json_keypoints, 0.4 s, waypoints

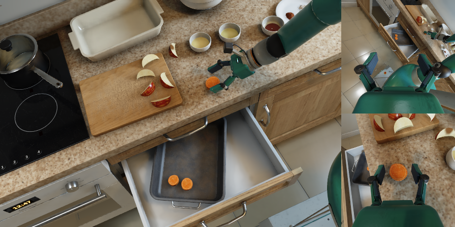R 337 -606 937, 77 -28 -58, -35 -94 0, 67. L 311 92 1165, 47 -74 -49, -62 -67 41, 96. Camera 593 -57 1802, -8 -49 -87, -92 38 -13
{"right": {"points": [244.8, -572.2, 1006.4, 351.9, -565.5, 937.4, 321.7, -646.6, 937.0]}, "left": {"points": [254.8, 180.3, 1223.8, 274.7, 53.3, 1188.6, 347.0, 130.7, 1141.3]}}

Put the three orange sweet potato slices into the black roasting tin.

{"right": {"points": [247.3, -572.4, 1000.9, 350.1, -576.8, 931.6, 327.9, -636.3, 931.4]}, "left": {"points": [254.9, 180.4, 1223.7, 274.8, 53.4, 1188.5, 347.1, 130.9, 1141.2]}}
